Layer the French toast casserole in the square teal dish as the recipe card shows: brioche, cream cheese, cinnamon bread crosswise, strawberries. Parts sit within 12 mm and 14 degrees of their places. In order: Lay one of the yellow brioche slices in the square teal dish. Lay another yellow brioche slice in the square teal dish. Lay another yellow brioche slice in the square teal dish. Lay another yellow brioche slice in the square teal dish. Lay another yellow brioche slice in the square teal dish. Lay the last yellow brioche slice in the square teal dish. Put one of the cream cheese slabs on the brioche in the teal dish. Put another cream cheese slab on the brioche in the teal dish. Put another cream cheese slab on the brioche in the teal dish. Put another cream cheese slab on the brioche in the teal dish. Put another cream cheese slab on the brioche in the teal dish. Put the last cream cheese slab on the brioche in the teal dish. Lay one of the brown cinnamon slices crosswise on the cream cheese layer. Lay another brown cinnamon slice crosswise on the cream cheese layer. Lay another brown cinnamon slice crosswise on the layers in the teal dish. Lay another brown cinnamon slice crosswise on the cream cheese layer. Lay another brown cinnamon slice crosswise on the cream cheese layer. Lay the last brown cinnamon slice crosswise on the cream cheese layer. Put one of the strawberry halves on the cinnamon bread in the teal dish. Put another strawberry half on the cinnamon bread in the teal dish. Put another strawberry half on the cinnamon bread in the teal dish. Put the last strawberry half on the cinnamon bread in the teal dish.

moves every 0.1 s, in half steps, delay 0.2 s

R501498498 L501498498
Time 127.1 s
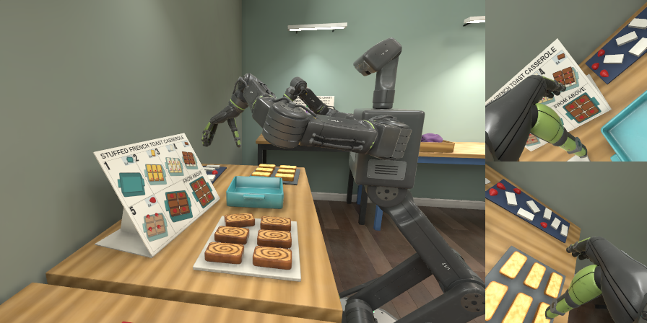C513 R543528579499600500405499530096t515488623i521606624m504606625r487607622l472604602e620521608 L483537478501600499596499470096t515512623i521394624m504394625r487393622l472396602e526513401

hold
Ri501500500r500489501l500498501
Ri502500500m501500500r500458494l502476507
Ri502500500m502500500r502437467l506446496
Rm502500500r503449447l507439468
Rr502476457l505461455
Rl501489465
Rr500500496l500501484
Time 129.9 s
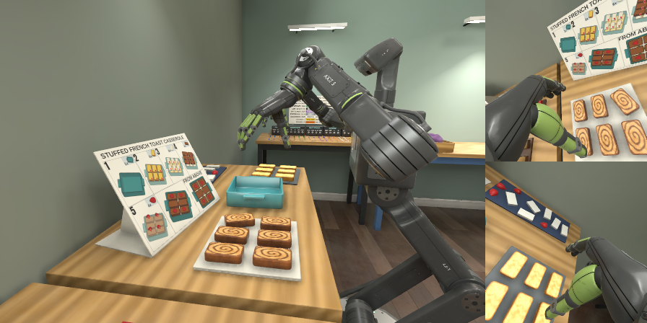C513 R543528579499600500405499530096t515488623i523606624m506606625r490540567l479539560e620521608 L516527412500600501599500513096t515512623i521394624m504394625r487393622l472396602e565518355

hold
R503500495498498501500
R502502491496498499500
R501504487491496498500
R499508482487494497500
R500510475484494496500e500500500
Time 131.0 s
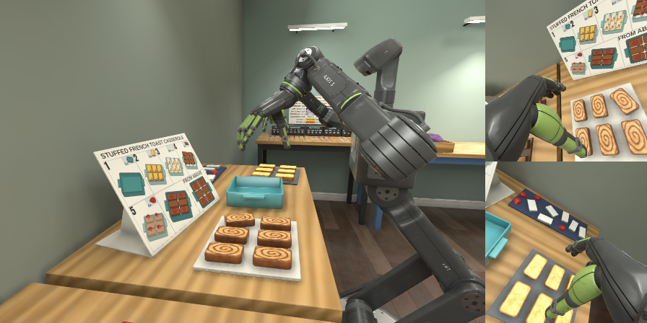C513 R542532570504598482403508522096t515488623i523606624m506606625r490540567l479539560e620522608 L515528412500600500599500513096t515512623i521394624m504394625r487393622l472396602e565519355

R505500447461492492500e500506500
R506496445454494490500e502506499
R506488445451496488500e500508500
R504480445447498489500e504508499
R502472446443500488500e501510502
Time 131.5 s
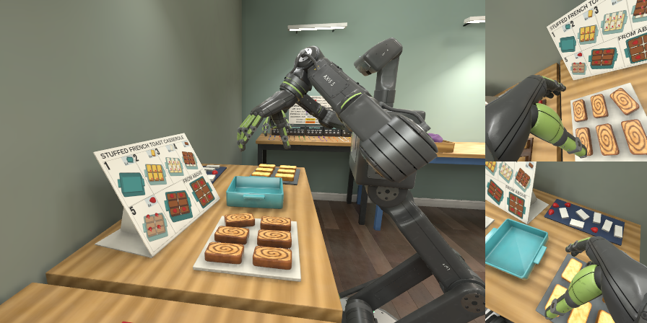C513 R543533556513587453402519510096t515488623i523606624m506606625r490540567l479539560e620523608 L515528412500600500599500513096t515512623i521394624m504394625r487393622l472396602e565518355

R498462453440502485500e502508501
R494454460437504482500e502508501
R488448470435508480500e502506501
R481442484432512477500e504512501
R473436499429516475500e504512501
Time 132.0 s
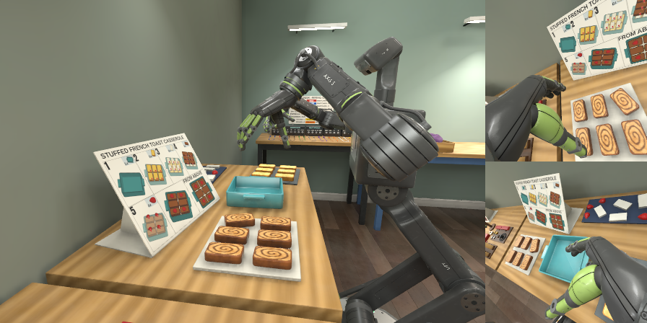C513 R543522539522543413406534493096t515488623i523606624m506606625r490540567l479539560e620525608 L515527412500600500599500513096t515512623i521394624m504394625r487393622l472396602e565518355

R464438514428520471500e509510502
R454442531428522470500e509510502
R443448548427526466500e504508501
R435458565426528462500e502512499
R431476583425530460500e506514500
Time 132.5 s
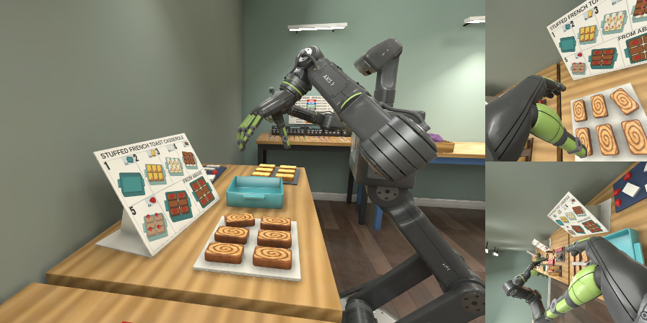C513 R533503540509474404414547479096t515488623i523606624m506606625r490540567l479539560e621528608 L515527412500600500599500513096t515512623i521394624m504394625r487393622l472396602e565518355

R429496598424532456500e506510500
R426518611425534452500e506512500
R429540616427534451500e506510500
R437566620428534447500e506510500
R445588620427536445500e506508500
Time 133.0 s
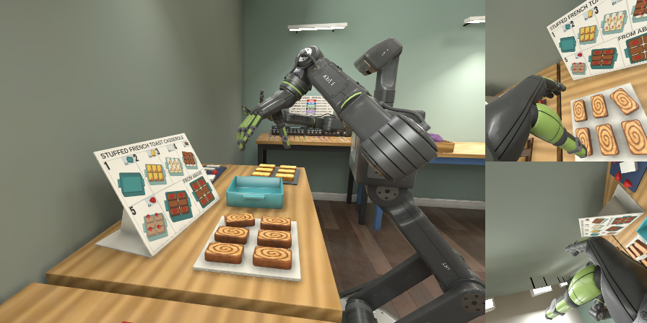C513 R511497566464423447428559464096t515488623i523606624m506606625r490540567l479539560e622531608 L515527412500600500599500513096t515512623i521394624m504394625r487393622l472396602e565518355

R459610617429536444500e506508500
R472630607431534442500e508512500
R487636590429530442500e504512499
R497622567428526449500e497508497
R498600540429524453500e491502498
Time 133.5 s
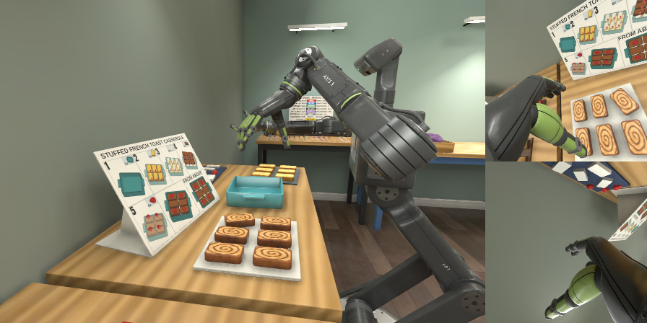C513 R495525601420443518444560442096t515488623i523606624m506606625r490540567l479539560e623533608 L515527412500600500599500513096t515512623i521394624m504394625r487393622l472396602e565518355

R499584527433524452500e481500497
R507578533444524446500e476498496
R519572540456524445500e481490497
R531562537463520448500e479488497
R538552527466518449500e481486497
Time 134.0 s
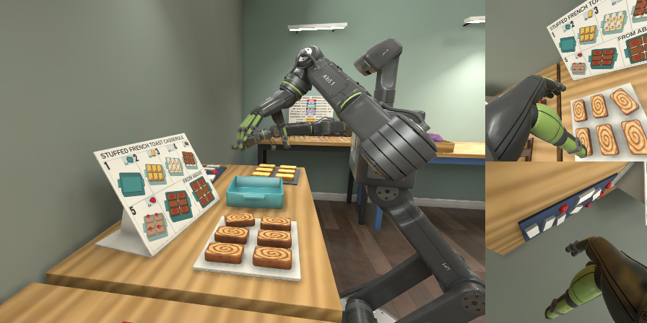C513 R495557616417509555453540422096t515488623i523606624m506606625r490540567l479539560e620534608 L515527412500600500599500513096t515512623i521394624m504394625r487393622l472396602e565518355

R545540515468514451500e481486497
R549530504467512453500e482484496
R548520493468510457500
R548512487469506461500 L502498499
R549504483469504463500
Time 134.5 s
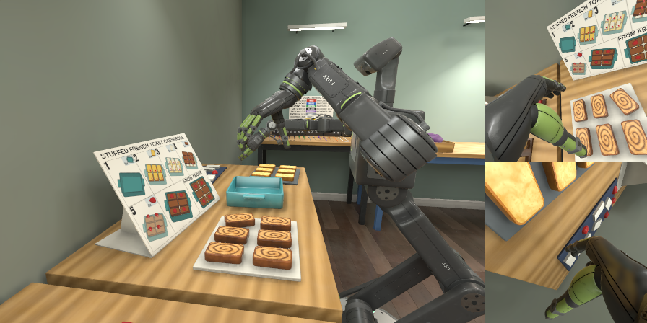C513 R506573622443562554458534416096t515488623i523606624m506606625r490540567l479539560e615530607 L515527412500600500599500513096t515512623i521394624m504394625r487393622l472396602e565518355

R548494479470504465500e482484496
R546486477473502468500e482484496
R542482479474500472500e487484497
R539478477475498476500
R538476480477496477500
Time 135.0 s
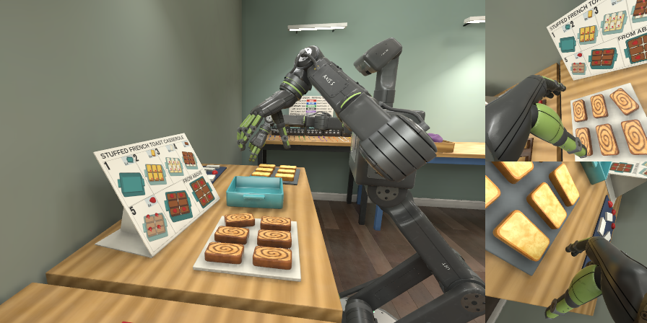C513 R520575616471590533465522409096t515488623i523606624m506606625r490540567l479539560e611527606 L515527412500600500599500513096t515512623i521394624m504394625r487393622l472396602e565518355

R534474481480496478500
R531474484483496482500
R527476485484496486500
R523478486486496487500e491488496
R522478488489496489500
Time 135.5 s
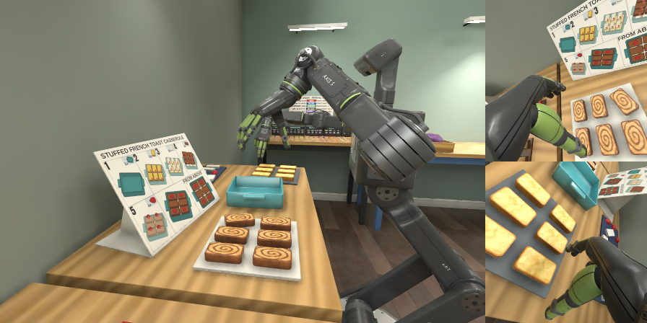C513 R530569610490599512471509405096t515488623i523606624m506606625r490540567l479539560e609524605 L515527412500600500599500513096t515512623i521394624m504394625r487393622l472396602e564519355

R518480491490498492500
R515486494492498494500
R510490497495498495500
R506494498
hold
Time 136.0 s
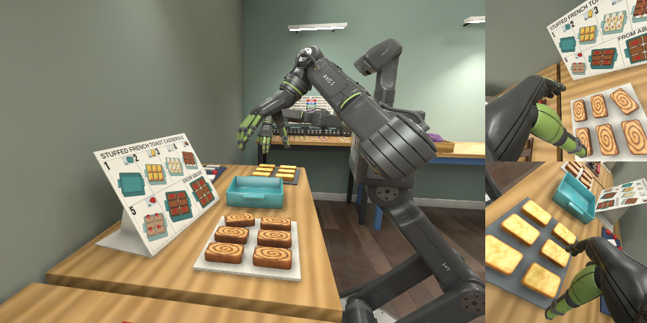C513 R536564606499600501475501403096t515488623i523606624m506606625r490540567l479539560e608523605 L515527412500600500599500513096t515512623i521394624m504394625r487393622l472396602e565518355

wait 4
R504496499
hold
hold
hold
R501512498t500511501i500485501m500488500
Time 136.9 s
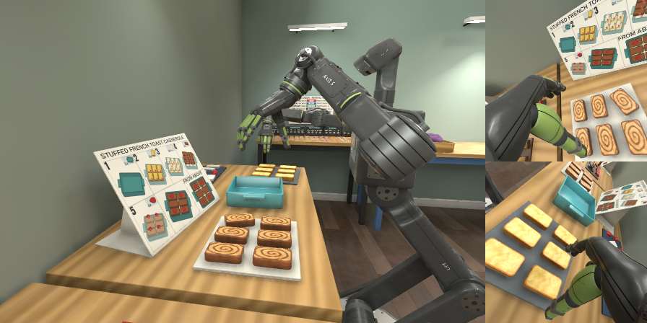C513 R537564606500600500475500403096t515488623i523606624m506606625r490540567l479539560e608522605 L515527412500600500599500513096t515512623i521394624m504394625r487393622l472396602e565518355

R501530498499500498500
R501550498t500513501i501487500m500488500
R502560499t500510500i501496500
R504540499t500505500i500497500m500495500
Rt500504500m500495500
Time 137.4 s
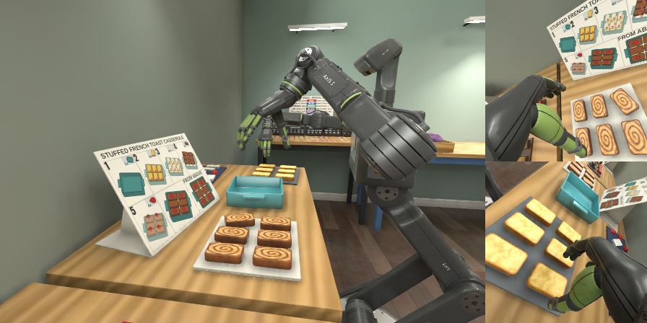C513 R537572606501600500475500403076t515501624i524590625m506593625r490540567l479539560e607525605 L515527412500600500599500513096t515512623i521394624m504394625r487393622l472396602e565518355

Rt500503500i500498500m500498500l500500499
Rt500512500i500494500m500495500r500500497l500500498
Rt500504500i500498500m500498500r500500499l500500499
Rt500498500i500501500m500499500l500500501
R498508501l500500501
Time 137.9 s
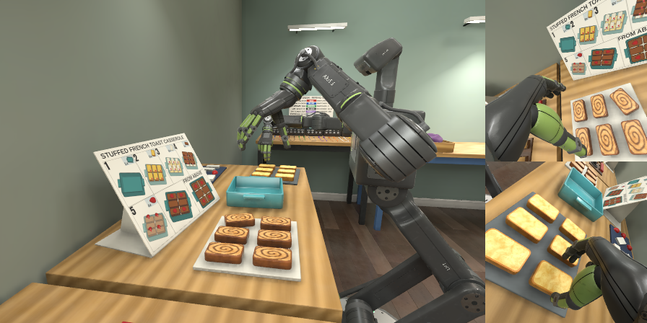C513 R537576606501600500475500403059t515511625i524584625m506587625r490540565l479539559e608527605 L515527412500600500599500513096t515512623i521394624m504394625r487393622l472396602e565518355

R495524497501498502500
R495542497e491512496
R498552499502498501500e495512497
R500550500
R502536499
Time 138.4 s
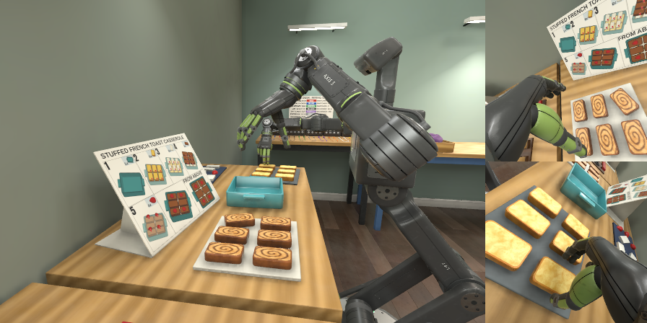C513 R536581606500600500476500403065t515507625i524587625m506587625r490540566l478539559e607529604 L515527412500600500599500513096t515512623i521394624m504394625r487393622l472396602e565518355

R502518499
R501508498
R502502499
hold
hold
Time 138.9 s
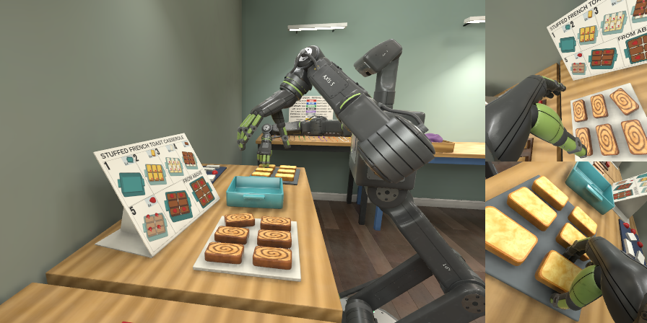C513 R535590606499600501477500403065t515507624i524587625m506586625r490540566l478539559e606532604 L515527412500600500599500513096t515512623i521394624m504394625r487393622l472396602e564519355

R502498499499500498500m500501500
R502494499t500506500i500494500m500494500
R502492499t500502500i500499500m500499500
Rt500502500m500499500r500501499l501500499
Rt500502500i500499500m500499500r500501498
Rt500504500i500495500m500495500r500500501l501500500
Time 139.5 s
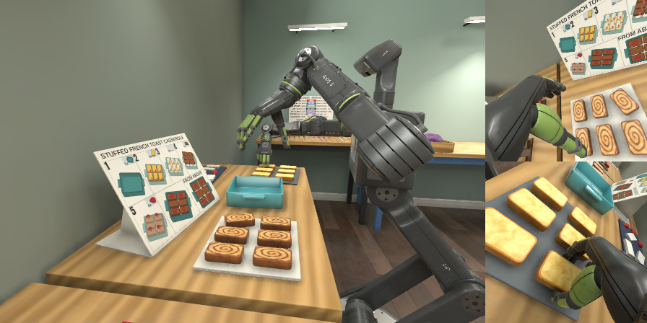C513 R535589606500600500477500403058t515510625i524584625m506583625r490540566l478539559e605532604 L515527413500600500599500513096t515512623i521394624m504394625r487393622l472396602e564519355

Rt500504500i500494500r500500501l500500501
Rt500504500i500495500m500495500
Rt500504500i500495500m500495500
Rt500504500
Rt500504500i500497500
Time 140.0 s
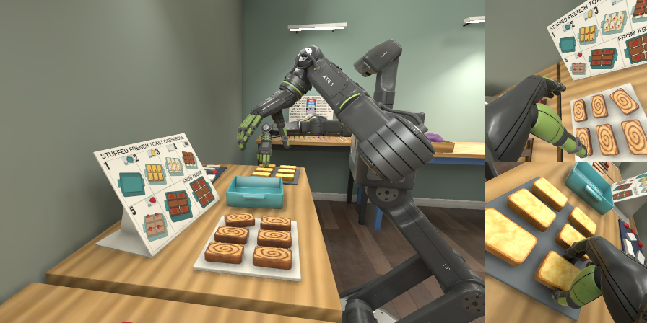C513 R535589606500600500477500403051t515513625i524580626m506580625r490540566l479539560e605532604 L515527412500600500599500513096t515512623i521394624m504394625r487393622l472396602e564519355

Rt500502500m500499500r500500499l500500499
Rm500499500
Rt500502500i500498500m500498500r500500498l500501498
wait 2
R502494499t500503500i500498500
R501486498
R502466491m500498500
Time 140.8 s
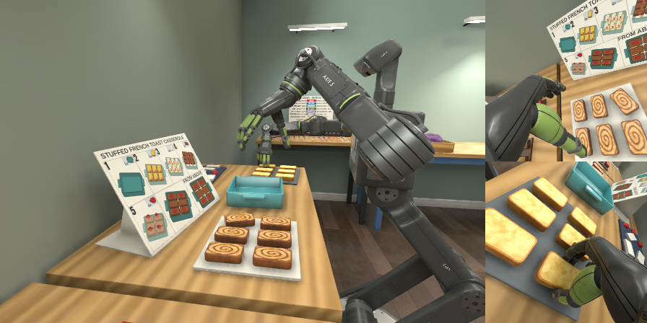C513 R535589606500600500477500403045t515516625i524576626m506576625r490540564l478540558e605532604 L515527412500600500599500513096t515512623i521394624m504394625r487393622l472396602e564519355

R501446479t500503499i500498499
R496436445
R494440408498498501500e516476506
R493452388498496501500e507476504
R490466378500496500500t500503500i500498500
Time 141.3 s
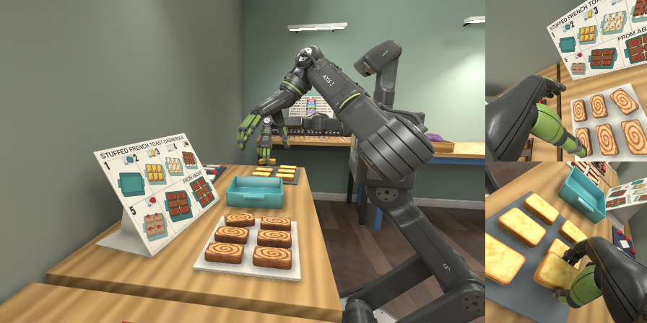C513 R534577597500600500477500403043t515517624i524575625m506575626r490540564l478540558e608528605 L515527413500600500599500513096t515512623i521394624m504394625r487393622l472396602e564519355

R491478374500496500500m500498499
R491482374498496501500
R493486373498496501500e470496487
R493488373498496501500m500499500e458492482
R493490373498496501500e453490477
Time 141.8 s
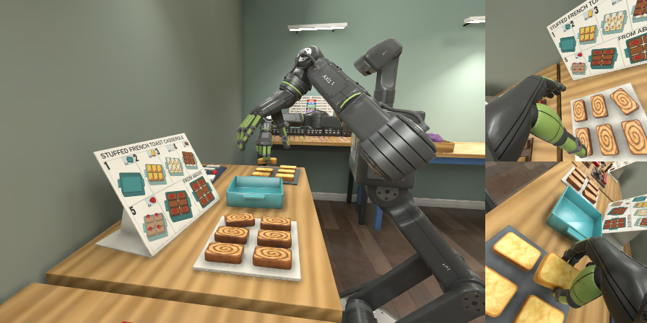C513 R532570567500600500480501402042t515517624i524574625m506574625r490540564l478540558e606525604 L515527412500600500599500513096t515512623i521394624m504394625r487393622l472396602e565518355

R493492373498496501500e445492471
R493494373500496500500t500502500e441492466
R491494374499496502500e432490454
R491498374499496502500e430490446
R494500375498496501500e430492440
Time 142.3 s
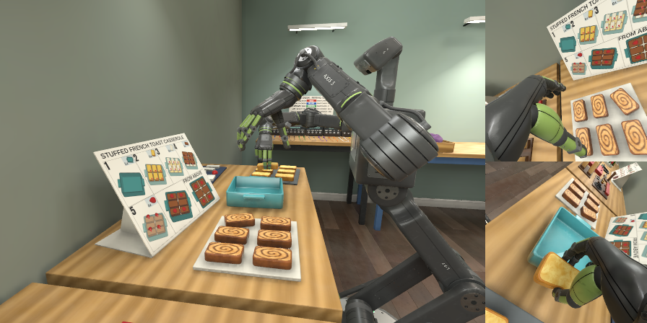C513 R529568528501600500485500401043t515516624i524574625m506575625r490540564l478540558e591522597 L515527412500600500599500513096t515512623i521394624m504394625r487393622l472396602e565518355

R492500378e433492435
R495508388498498501500e438496432
R496518414
R498524445501498502500
R502516475
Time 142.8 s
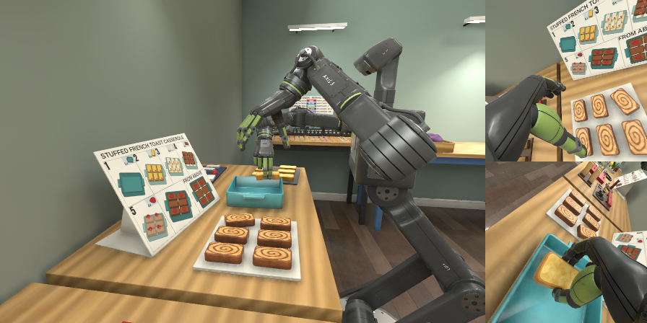C513 R526570494501600500488500401043t515516625i524574625m506575625r490540564l478540558e572520580 L515528412500600500599500513096t515512623i521394624m504394625r487393622l472396602e565518355

R503504495
hold
R502498501l501499501
Rr500500501
R502502501
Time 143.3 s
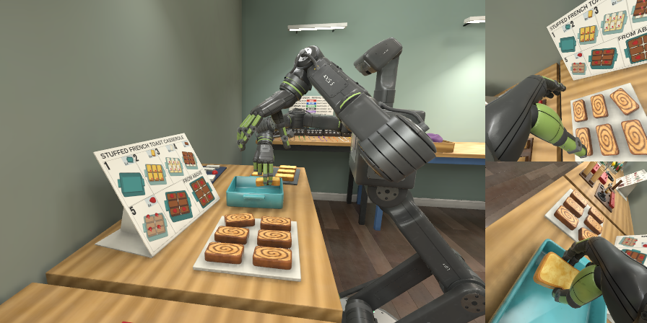C513 R525573489500600500488500401043t515516625i524574625m506575625r490540564l478540558e568521575 L515527412500600500599500513096t515512623i521394624m504394625r487393622l472396602e564518355

R505518505
R508536506499502502500
R508552506
R505560503
R504552501e496526493
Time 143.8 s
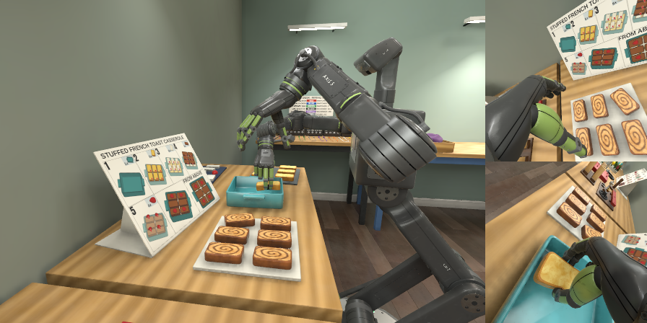C513 R526578489500600500488500401043t515516625i524574625m506575625r490540565l479539559e569524576 L515527412500600500599500513096t515512623i521394624m504394625r487393622l472396602e565518355

R502538499i500499500m500499500e496516493
R502518501500500500500t500501500i500502500m500502500e497506495
Rt500496500i500507500m500506500r500500501
R502496501t500494500i500509500m500509500l500500501
Rt500494500i499508500m500508500
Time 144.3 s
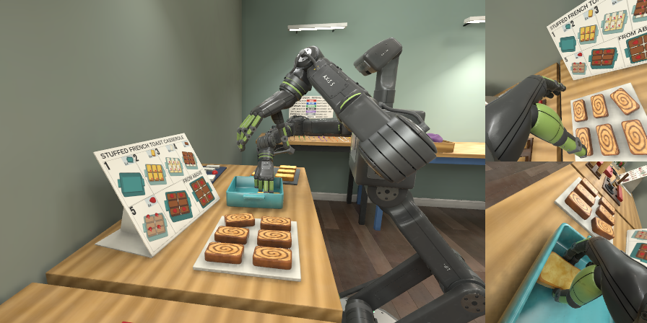C513 R526590489500600500488500401045t515516625i524576625m506576625r490540565l479539559e569530575 L515528412500600500599500513096t515512623i521394624m504394625r487393622l472396602e565518355

Rt500496500
Ri500501500m500501500
hold
R502498501498500501500
R502494501484500502500
R502488501468500504500t500505500i500495500m500495500
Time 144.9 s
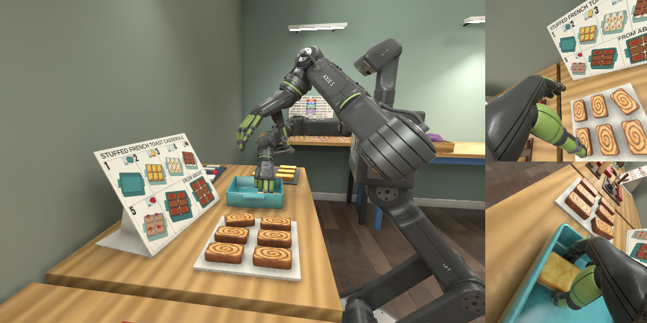C513 R526590489500600500488500401060t515509625i524584625m506584625r490540566l479539559e569530575 L515527412500600500599500513096t515512623i521394624m504394625r487393622l472396602e564518355

R503488503462500504500
R503490503462500504500i500495500m500495500
R502492499464500503500t500504500i500495500m500495500
R501492496464500505500t500504500
R500496492472500503500t500504500
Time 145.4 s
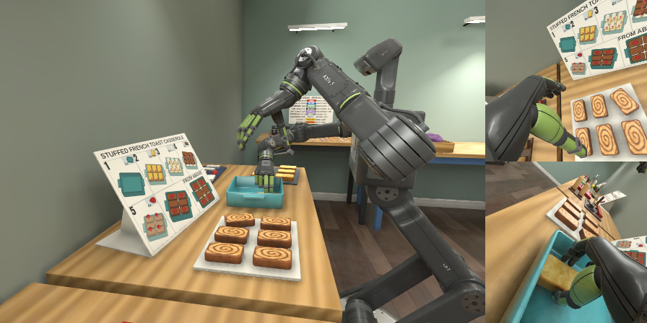C513 R526588489497597477488476404052t515512625i524580625m506580626r490540566l479539559e576541582 L515527412500600500599500513096t515512623i521394624m504394625r487393622l472396602e564518355

R499498488482500501500t500501500
R501500481t500502500i500498500m500498500r500500499l500500499
R501500479i500499500r500501500l500501500e489498489
R501500487t500503500i500499500r500500499l500500499
Rt500501500i500501500m500501500r500500501l500500501
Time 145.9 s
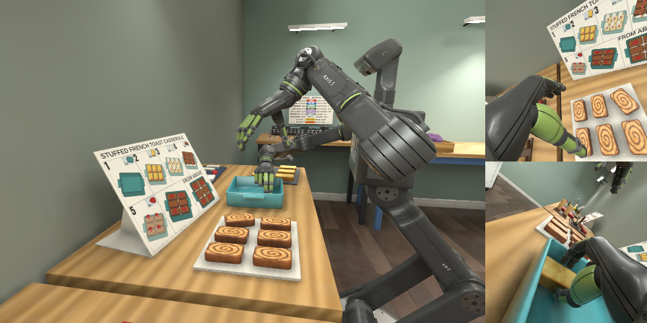C513 R525586485494588453489453413044t515516625i524575625m506575625r490540566l479539559e581553582 L515527412500600500599500513096t515512623i521394624m504394625r487393622l472396602e565518355

hold
hold
hold
hold
hold
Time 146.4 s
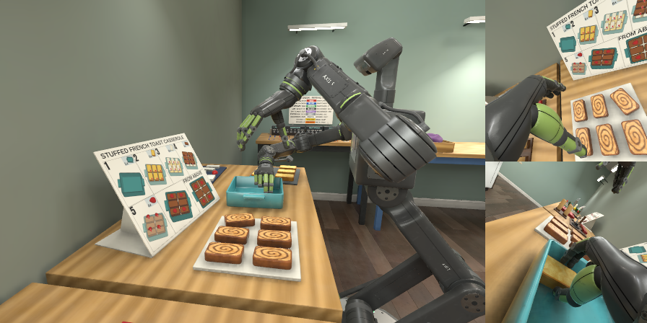C513 R525587483494588453489453412042t515518625i524575625m506575626r490540566l478539560e580552581 L515527412500600500599500513096t515512623i521394624m504394625r487393622l472396602e565518355

hold
R504470507
R505440517t500494500i500506500m500506500
R513424540502502501500t500488500i500512500m500512500
R521424563504502501500e529446548
R532448591510502499500e551450559
R542474611515504496500e568464561
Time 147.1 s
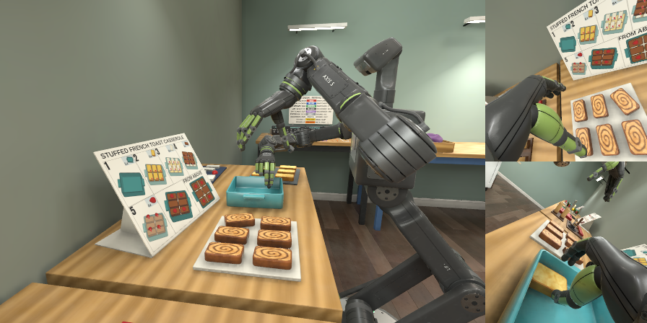C513 R527574489493589455489454412058t515510625i524584625m506584626r490540566l478539560e581547585 L515528412500600500599500513096t515512623i521394624m504394625r487393622l472396602e565518355

R544490621517506495500e578466558
R544496621520506497500
R544498621522506496500
R544498621521506494500
R543500621521504494500e576472527
